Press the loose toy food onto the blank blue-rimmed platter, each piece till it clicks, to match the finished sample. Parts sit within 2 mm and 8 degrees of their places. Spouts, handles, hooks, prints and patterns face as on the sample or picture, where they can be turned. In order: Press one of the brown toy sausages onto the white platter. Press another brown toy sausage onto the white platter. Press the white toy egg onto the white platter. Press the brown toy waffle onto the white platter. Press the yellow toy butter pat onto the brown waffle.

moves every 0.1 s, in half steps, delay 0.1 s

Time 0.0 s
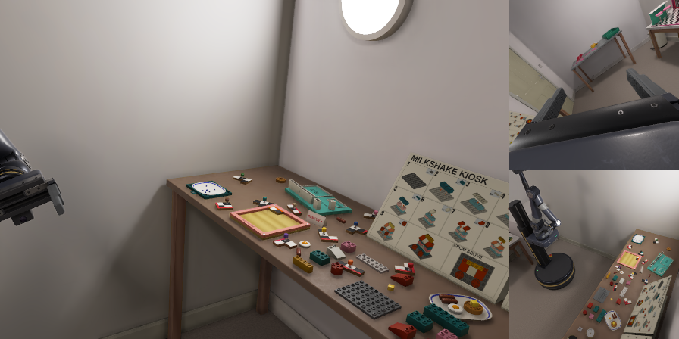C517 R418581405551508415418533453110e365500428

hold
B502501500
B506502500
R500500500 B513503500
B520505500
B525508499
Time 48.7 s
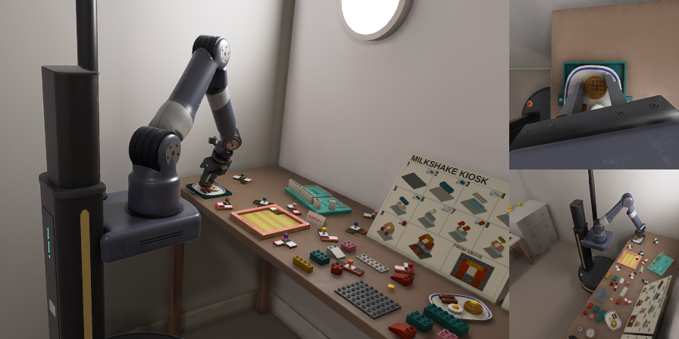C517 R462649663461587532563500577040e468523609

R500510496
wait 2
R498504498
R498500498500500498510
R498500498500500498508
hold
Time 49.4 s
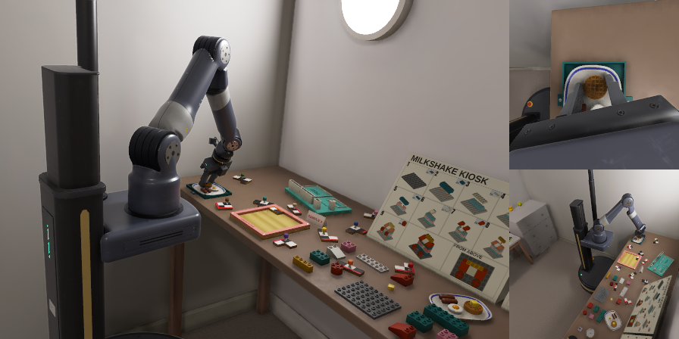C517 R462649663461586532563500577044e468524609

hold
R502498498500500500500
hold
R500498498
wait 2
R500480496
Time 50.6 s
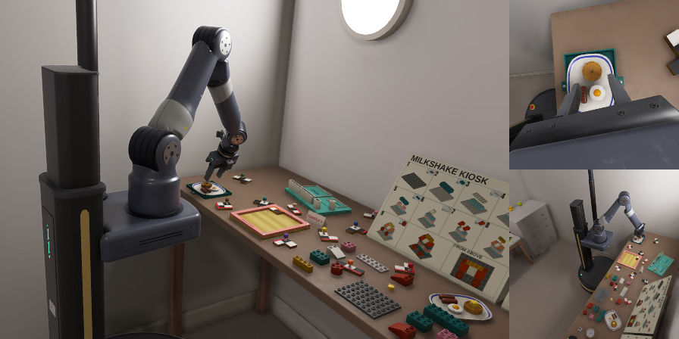C517 R471640655466586539573498568048e469517600

R597480438508550499500
R602484442508552497500
R604486446509552493500
R606488447507552491500
R608490447505552490500
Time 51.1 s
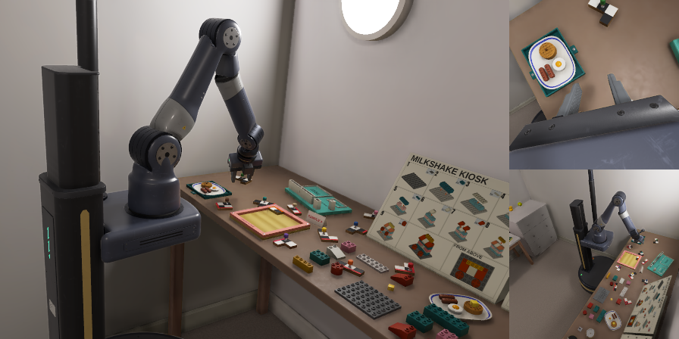C517 R499635640493582557596491525048e475510584

R610490447505552490497
R612490443503552488497
R613492439501552488500
R611492433501552488500
R608494429499552490500
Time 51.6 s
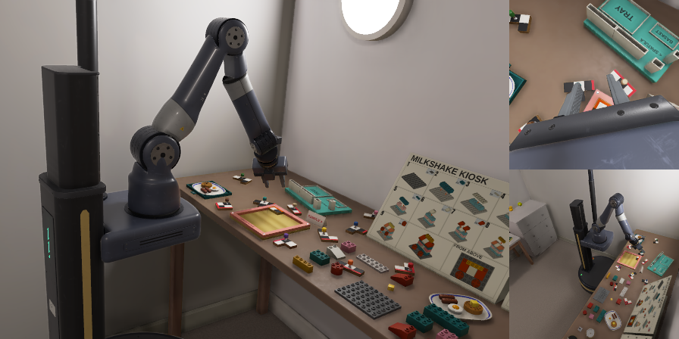C517 R529632625528579554596482477045e481510575

R605494420497554494500
R599494414496554496500
R592496405496552500500
R583496398498552502500
R574496391500554504500
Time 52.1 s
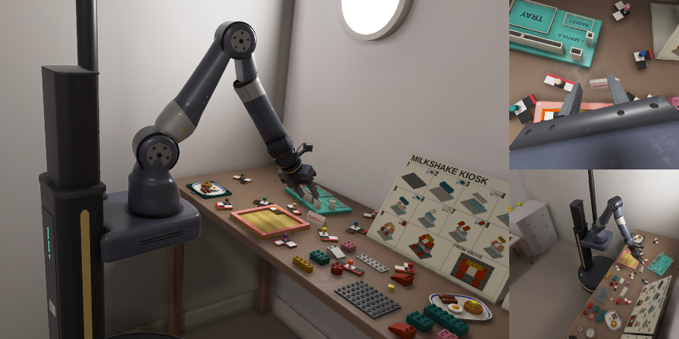C517 R557632601553579531572478434045e487512569

R566496386500554504500
R559498379500554504500
R551498373500556504500
R546498370501556506500
R542500370503556506500
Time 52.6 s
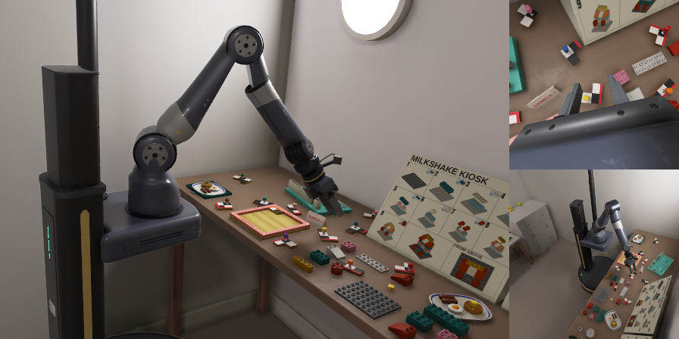C517 R574632565557582499526481405045e494514558

R535504371505552507500
R536506369507550507500
R538508369512548505500
R539508373514546503500
R542510382514540499500
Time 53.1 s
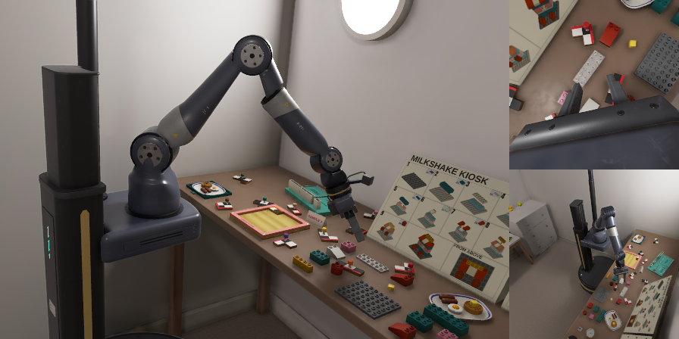C517 R584634532548586483484490402045e500519547

R546514390512534497500
R544516406510526497500
R539516430506518497500
R529514453502510496500
R522514466498506496500
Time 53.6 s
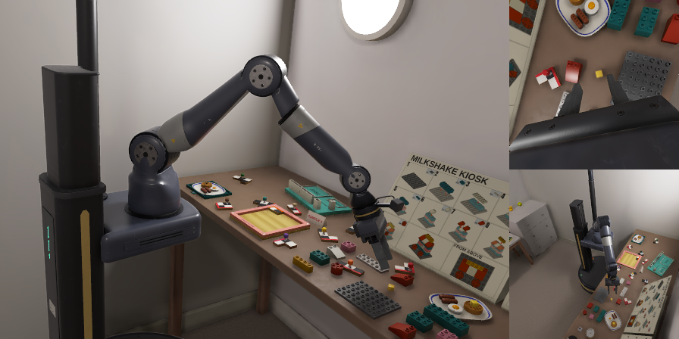C517 R596639508545587480460500408045e508529534

R514512481
R507512491
R503508494500502500500
hold
hold
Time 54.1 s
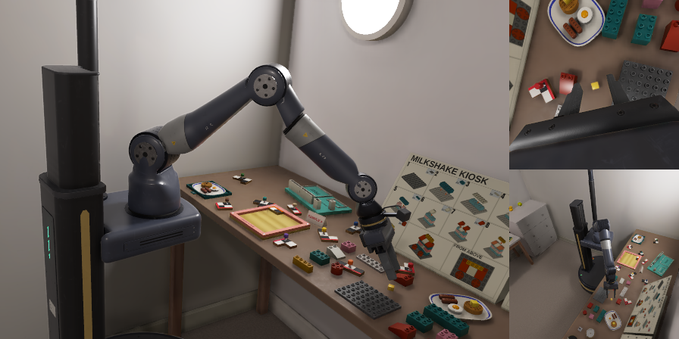C517 R599642503545587479457500410045e511535531

hold
R498498502
hold
R498498504
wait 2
R498498502
hold
R498500500500500500478
R504510500
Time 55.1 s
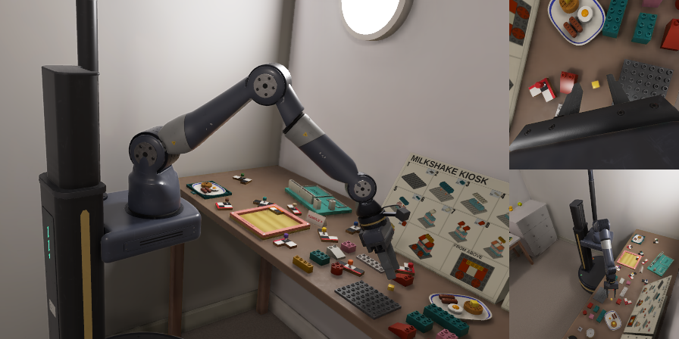C517 R598642504545587479457500410045e511534531

R508522503
R506532503
R502534500500498498500
R500528500
R498518500
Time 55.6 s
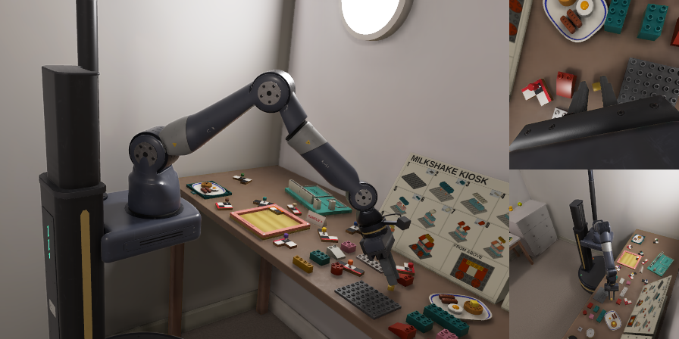C517 R600650504545587479458500409023e515540531

R498508502
hold
hold
R498498500500500500483
hold
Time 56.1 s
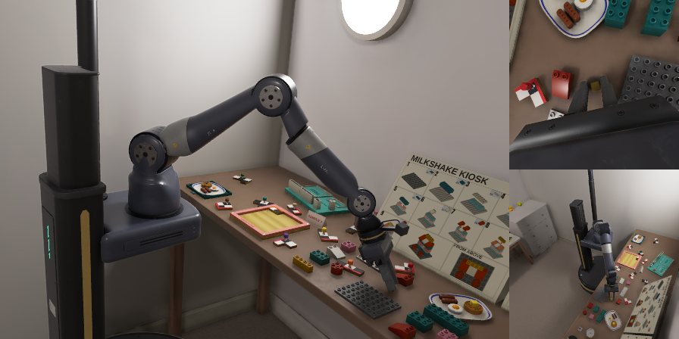C517 R600651504546587479458500409022e515541531

hold
hold
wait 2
R498480504
R491462511
R474452538500496500500
